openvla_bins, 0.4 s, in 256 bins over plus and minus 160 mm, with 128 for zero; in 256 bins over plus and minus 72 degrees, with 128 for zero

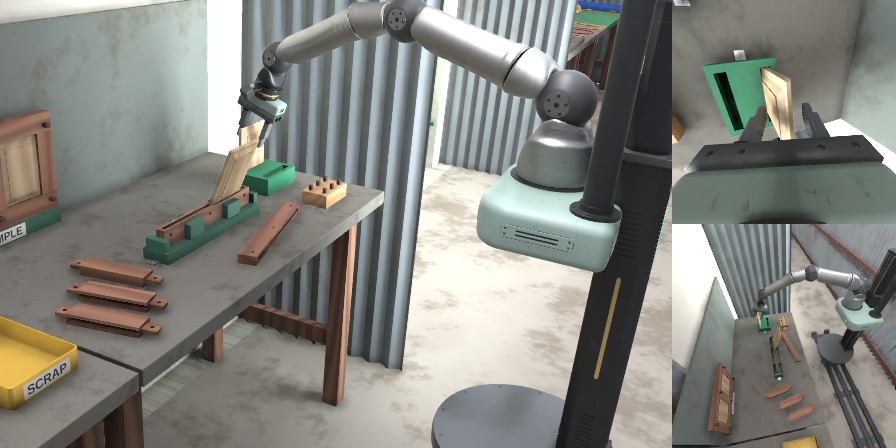R -217 -223 1935, -35 79 50, -82 -51 24, 51. Base. Camera 690, 6 -92 -39

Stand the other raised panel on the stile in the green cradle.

128 128 128 128 128 128 38 128 128 128
